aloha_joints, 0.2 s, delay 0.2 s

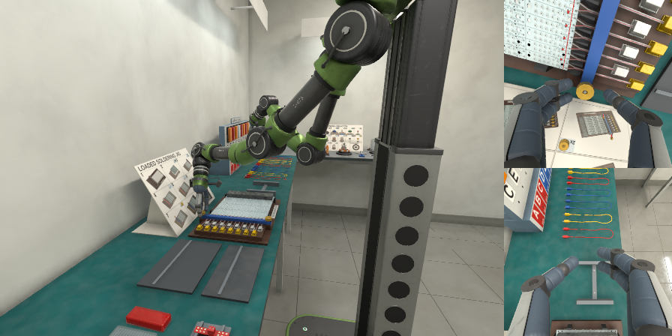R joints 35 10 127 1 -86 126, 449 -565 309, -1 -62 -78, -100 -7 7, 27, tips 0 -23 146, 12 21 146, -12 21 146. L joints -31 39 44 -31 -109 -52, 588 -17 63, 0 0 -100, -18 98 0, 44, tips 0 31 145, 12 -30 147, -12 -30 146. Torso joints 689. Base. Camera 187 906 481, 20 -95 -24, -98 -21 0
[-0.534, 0.684, 0.771, -0.544, -1.905, -0.915, 0.35, 0.000, 0.031, 0.145, 0.012, -0.030, 0.147, -0.012, -0.030, 0.146, 0.611, 0.169, 2.215, 0.011, -1.509, 2.192, 0.21, 0.000, -0.023, 0.146, 0.012, 0.021, 0.146, -0.012, 0.021, 0.146, 0.689, 0.000, 0.000, 0.000]

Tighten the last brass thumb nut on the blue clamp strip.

[-0.537, 0.686, 0.762, -0.543, -1.897, -0.932, 0.11, 0.000, 0.015, 0.145, 0.012, -0.014, 0.147, -0.012, -0.014, 0.146, 0.611, 0.169, 2.215, 0.011, -1.509, 2.192, 0.21, 0.000, -0.023, 0.146, 0.012, 0.021, 0.146, -0.012, 0.021, 0.146, 0.689, 0.000, 0.000, 0.000]
